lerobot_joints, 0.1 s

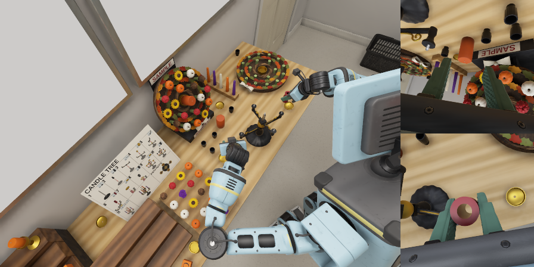R joints 103 33 -63 108 -119 94 51, 571 -122 227, 48 13 -87, 26 -97 0, 29. L joints 107 67 -76 124 -112 63 36, 532 253 203, 58 -27 -77, 42 91 0, 45. Torso joints 415. Base. Camera 200 515 1113, 44 -16 -88, -53 -84 -11
{"right_j1.pos": 102.8, "right_j2.pos": 32.9, "right_j3.pos": -63.1, "right_j4.pos": 107.5, "right_j5.pos": -119.1, "right_j6.pos": 93.7, "right_j7.pos": 50.6, "right_grip.pos": 26, "left_j1.pos": 106.7, "left_j2.pos": 66.8, "left_j3.pos": -76.4, "left_j4.pos": 123.7, "left_j5.pos": -112.1, "left_j6.pos": 62.9, "left_j7.pos": 35.5, "left_grip.pos": 41, "t1.pos": 415.4, "forward.pos": 0.0, "left.pos": 0.0, "turn_left.pos": 0.0}

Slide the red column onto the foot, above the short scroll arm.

{"right_j1.pos": 106.4, "right_j2.pos": 25.9, "right_j3.pos": -63.1, "right_j4.pos": 107.0, "right_j5.pos": -117.8, "right_j6.pos": 97.9, "right_j7.pos": 54.3, "right_grip.pos": 0, "left_j1.pos": 106.7, "left_j2.pos": 66.9, "left_j3.pos": -76.4, "left_j4.pos": 123.7, "left_j5.pos": -112.1, "left_j6.pos": 62.8, "left_j7.pos": 35.5, "left_grip.pos": 41, "t1.pos": 415.4, "forward.pos": 0.3, "left.pos": -0.1, "turn_left.pos": 0.0}
